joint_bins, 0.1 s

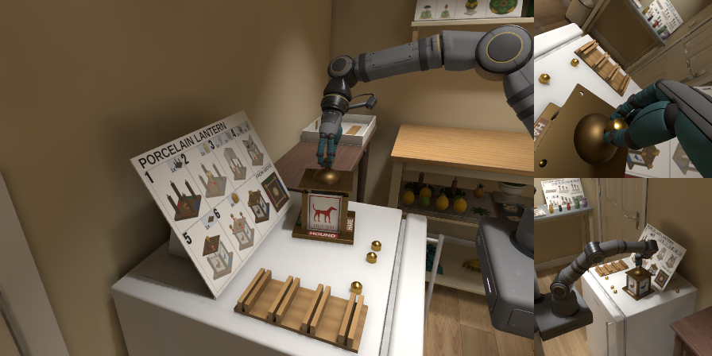R joints 36 36 35 74 19 77 -96, 520 0 181, 1 2 -100, 9 100 2, 14, tips 14 25 106, 19 52 107, 2 53 108. Torso joints 542. Base. Camera 344 728 459, 39 -83 -40, -91 -41 -3

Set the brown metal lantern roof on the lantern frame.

128 129 128 129 128 127 127 0 128 128 128 128 128 128 128 128 128 128 128 128 128
